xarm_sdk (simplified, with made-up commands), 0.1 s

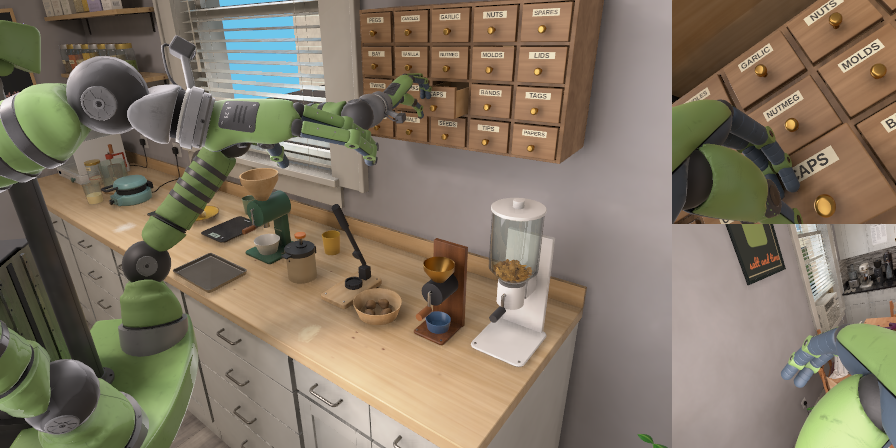R 549 -303 712, 55 57 -62, 81 -56 20, 118, tips 15 -28 141, 23 110 144, 6 110 144. L 819 398 624, 61 62 -49, -35 -35 -87, 36, tips 15 -15 146, 23 -66 144, 6 -65 143. Camera 555 -899 888, 1 91 -41, 100 -4 -7
right.set_servo_cartesian([549.3, -302.6, 711.8, 162.2, -49.7, 68.9])
right.set_gripper_position(850)
right.move_thumb(15.1, -27.7, 140.8)
right.move_index(23.2, 110.2, 143.8)
right.move_middle(6.2, 110.4, 143.8)
left.set_servo_cartesian([818.6, 397.6, 624.3, -119.6, 0.2, -44.7])
left.set_gripper_position(261)
left.move_thumb(15.5, -14.6, 146.5)
left.move_index(23.3, -66.2, 143.8)
left.move_middle(6.2, -65.3, 143.1)

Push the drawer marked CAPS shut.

right.set_servo_cartesian([549.6, -302.4, 711.8, 162.2, -49.7, 69.0])
left.set_servo_cartesian([843.1, 421.9, 623.0, -119.9, 0.1, -44.7])
left.set_gripper_position(274)
left.move_thumb(15.2, -13.2, 146.2)
left.move_index(23.6, -67.7, 144.4)
left.move_middle(6.2, -68.0, 144.5)
